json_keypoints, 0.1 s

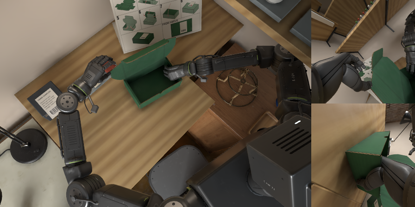R 539 -133 21, 67 -12 -74, 2 99 -14, 4, tips 15 28 104, 22 45 105, 4 45 105, -10 44 101, -22 44 91. L 606 120 205, 26 -73 -64, -24 59 -77, 38, tips 13 -14 104, 17 -64 105, 3 -64 105, -11 -65 102, -23 -67 92. Base. Camera 229 223 943, 22 -22 -95, -56 -83 6
{"right": {"points": [459.6, -119.0, 109.6, 539.2, -144.7, 22.7, 539.7, -121.2, 19.4], "thumb": [14.7, 28.5, 103.9], "index": [22.3, 45.1, 104.9], "middle": [4.3, 44.5, 105.2], "ring": [-9.9, 43.8, 101.0], "little": [-22.5, 44.4, 91.3]}, "left": {"points": [575.2, 207.7, 281.8, 599.0, 137.4, 183.2, 612.8, 103.4, 227.6], "thumb": [12.7, -13.8, 104.1], "index": [17.3, -64.0, 105.3], "middle": [3.2, -64.3, 104.8], "ring": [-10.7, -64.9, 102.2], "little": [-22.9, -66.8, 92.1]}, "base": [0.0, 0.0, 0.000]}

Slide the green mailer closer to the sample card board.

{"right": {"points": [459.2, -119.1, 107.4, 538.6, -144.5, 20.5, 539.2, -124.8, 17.6], "thumb": [16.2, 55.9, 90.8], "index": [16.7, 31.5, 98.3], "middle": [4.3, 36.1, 101.5], "ring": [-9.7, 42.4, 100.5], "little": [-23.1, 43.4, 90.9]}, "left": {"points": [573.2, 207.5, 282.6, 597.3, 137.2, 184.1, 611.0, 103.2, 228.5], "thumb": [12.8, -13.8, 104.1], "index": [17.3, -64.2, 105.3], "middle": [3.3, -63.5, 104.8], "ring": [-10.6, -65.0, 102.2], "little": [-22.9, -66.9, 92.1]}, "base": [10.2, 1.0, -0.013]}
